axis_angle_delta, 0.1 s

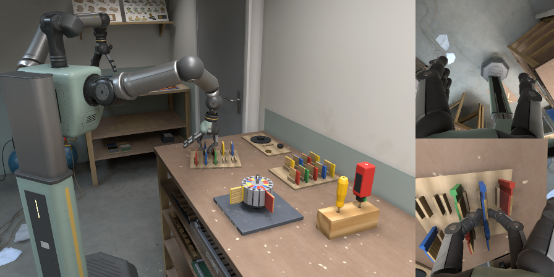R 366 -520 69, -8 14 -99, -43 89 16, 3, tips 0 -10 146, 23 104 128, 0 10 147, -23 104 128. L 606 239 375, 0 0 -100, 0 -100 0, 126, tips 0 76 145, 23 -74 147, 0 -74 147, -23 -74 147. Base. Camera -987 -1121 678, 86 38 -35, 40 -92 -1

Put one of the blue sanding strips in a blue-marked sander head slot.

right position: 0.0 0.0 0.0; gripper: 0.0; thumb: 0.0 1.3 -0.6; index: 0.0 0.0 0.0; middle: 0.0 -1.4 -0.6; ring: 0.0 0.0 0.0
left position: 0.0 0.0 0.0; rotation: -0.62 -0.78 -0.06 0.1
base: 0.0 0.0 0.0
